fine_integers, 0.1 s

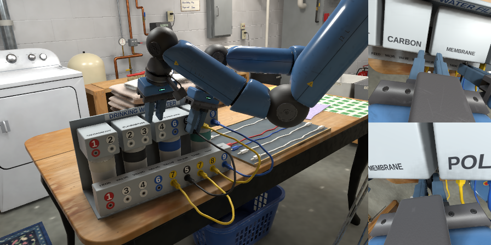R 541 290 171, 18 30 -93, -25 -90 -34, 14. L 594 395 234, 39 -13 -91, -28 -96 2, 22. Base. Camera -10 909 485, 65 -68 -33, -74 -67 -5
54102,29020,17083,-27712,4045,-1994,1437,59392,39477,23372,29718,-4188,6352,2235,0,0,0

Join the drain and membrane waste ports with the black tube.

54881,28757,17054,-27692,4197,-2066,28,62173,38832,23256,30037,-4257,5579,2235,5,2,-1
